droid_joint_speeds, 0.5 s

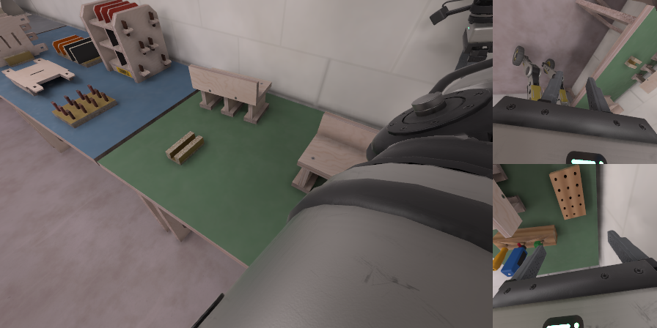R joints 42 115 -69 52 -75 88 -71, 58 -771 280, -25 -6 -97, 21 -98 1, 110. L joints 41 54 -27 93 -88 96 49, 452 280 203, 2 -51 -86, 40 -78 48, 42. Torso joints 466. Base. Head -46 50. Camera 94 -55 535, 45 -46 -77, -72 -70 0

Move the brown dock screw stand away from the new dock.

[-0.09, 0.03, 0.17, -0.07, -0.02, 0.12, -0.05, 0.00, 0.00, 0.00, 0.00, 0.00, 0.00, 0.00, 0.00, 0.62, 0.000, 0.000, 0.000, 0.000, 0.00, 0.00]
